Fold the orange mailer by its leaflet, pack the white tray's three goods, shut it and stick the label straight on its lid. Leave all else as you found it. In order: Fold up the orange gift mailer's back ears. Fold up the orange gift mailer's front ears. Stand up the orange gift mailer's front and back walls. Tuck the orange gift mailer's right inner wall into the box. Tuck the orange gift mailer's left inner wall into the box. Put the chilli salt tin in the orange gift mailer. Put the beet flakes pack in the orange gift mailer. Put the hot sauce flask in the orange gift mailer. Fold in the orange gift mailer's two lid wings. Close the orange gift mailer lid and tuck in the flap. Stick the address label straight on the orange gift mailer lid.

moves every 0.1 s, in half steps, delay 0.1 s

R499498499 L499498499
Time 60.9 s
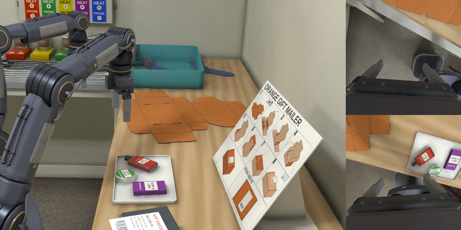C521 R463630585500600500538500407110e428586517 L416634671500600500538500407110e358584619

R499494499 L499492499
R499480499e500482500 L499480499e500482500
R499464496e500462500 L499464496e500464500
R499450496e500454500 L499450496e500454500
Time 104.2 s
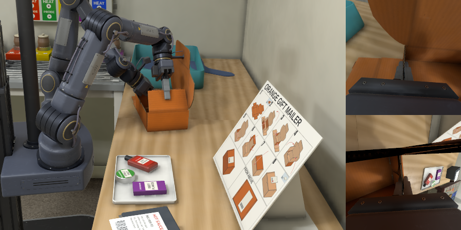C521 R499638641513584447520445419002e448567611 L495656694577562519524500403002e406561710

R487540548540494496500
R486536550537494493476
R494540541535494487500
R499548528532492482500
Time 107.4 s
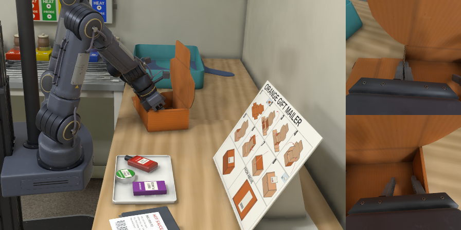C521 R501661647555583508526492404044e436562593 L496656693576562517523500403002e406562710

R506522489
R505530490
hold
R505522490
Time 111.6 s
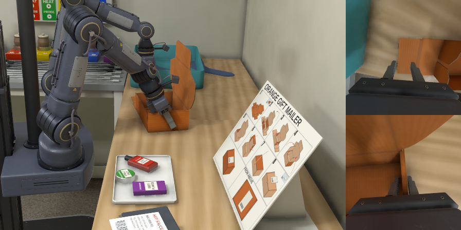C521 R504662639546588511525500403022e436562585 L477653725504600492525492403040e402563720

L497506503
R499500499
R499500499500500500478
hold
hold
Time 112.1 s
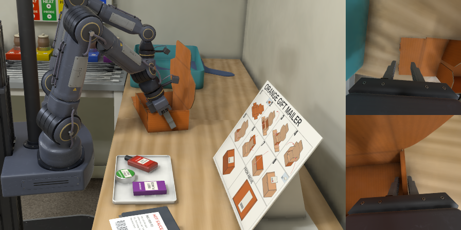C521 R504662639546588511525500403022e436562585 L477655726502600492525492403040e405564720

hold
hold
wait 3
L500532500
L501560499
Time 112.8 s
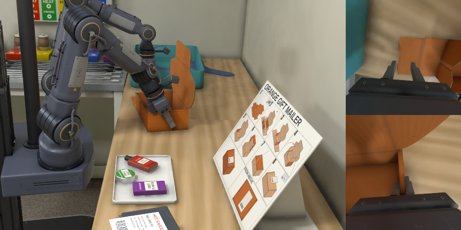C521 R504662639546588511525500403009e436562585 L477656726502600492525492403040e406564720

L502554496
L500528494
L501510489
L502502487
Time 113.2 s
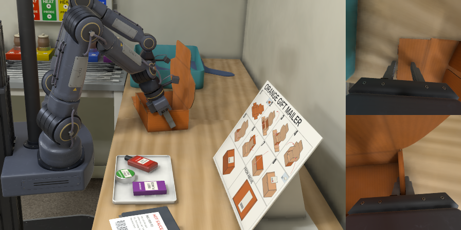C521 R504662639546588511525500403009e436562585 L477665725502600492525492403040e411565720

L502500485
L502498487
hold
L500498492
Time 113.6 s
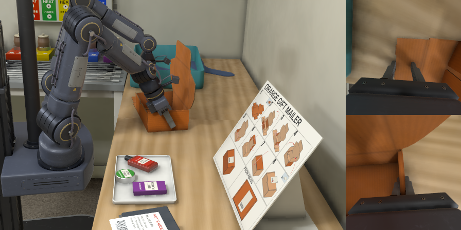C521 R505662638546588511525499403009e436562585 L478665724502600493525492403041e411565720

hold
hold
L499488493
L500474492
L502458485
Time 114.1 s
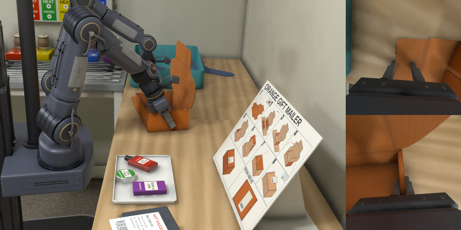C521 R505662638546588511525499403009e436562585 L478664723502600493525493403042e410565720

L505448476496500498500
L509442465485500495500
L509442457472500493500
L511448447465502491500
